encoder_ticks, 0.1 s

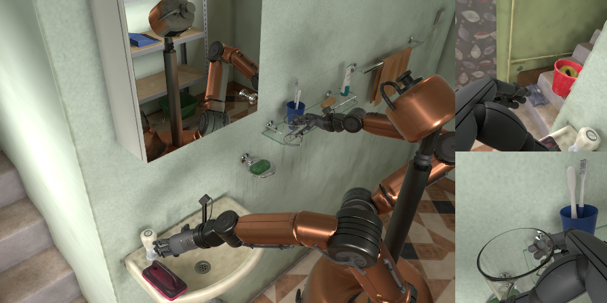R joints 18 -54 -24 138 -33 16 67, 218 -449 1233, 85 14 -51, 16 -99 -1, 68, tips 13 0 105, 17 81 105, 4 80 105, -10 78 102. L joints -21 23 -3 104 88 -13 -27, 595 18 1167, 42 -71 -56, -79 -59 15, 81, tips 13 10 103, 18 -89 104, 3 -89 105, -11 -90 102. Torso joints 121. Camera 406 767 1980, 4 -82 -57, -100 -4 0
2248,1435,1771,3621,1671,2231,2813,68,13,0,105,17,81,105,4,80,105,-10,78,102,1813,2310,2018,3233,3052,1896,1746,81,13,10,103,18,-89,104,3,-89,105,-11,-90,102,121

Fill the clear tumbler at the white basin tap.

2254,1522,1819,3635,1691,2154,2842,54,16,45,96,17,57,106,4,66,104,-10,71,102,1821,2350,2020,3188,3067,1911,1692,81,13,10,103,18,-89,104,3,-89,105,-11,-90,102,121
